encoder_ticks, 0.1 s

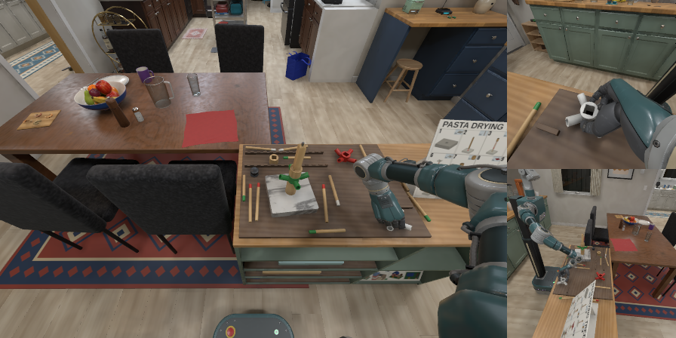R joints 80 50 -123 66 85 -96 -148, 429 -497 40, 0 -56 -83, -100 1 0, 26, tips 15 17 125, 15 74 125, 7 44 74, -10 40 66, -21 39 59. Torso joints 751. Base. Head 0 50. Camera 131 -5 668, 64 0 -77, 0 -100 0
2954,2612,645,2798,3018,956,363,26,15,17,125,15,74,125,7,44,74,-10,40,66,-21,39,59,751,0,0,2048,2048,2617

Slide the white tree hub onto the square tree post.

2954,2612,645,2798,3018,957,363,19,15,23,125,15,68,125,7,44,74,-10,40,65,-21,40,58,751,0,0,2048,2046,2617
